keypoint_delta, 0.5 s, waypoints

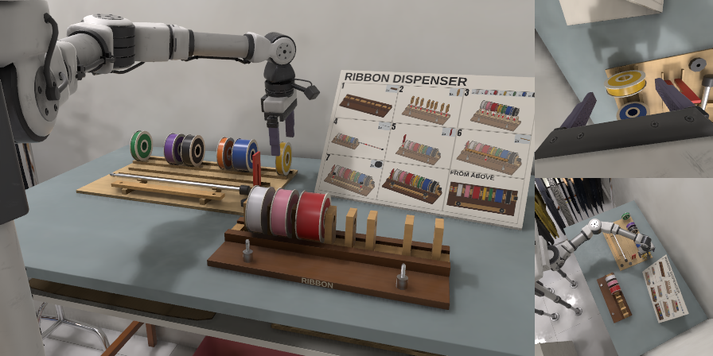R 34 284 1073, 5 99 15, -34 16 -93, 104. Base. Camera 383, -1 33 94, 100 2 0

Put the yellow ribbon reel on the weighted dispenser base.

R502553505501500500500499500 B500500500
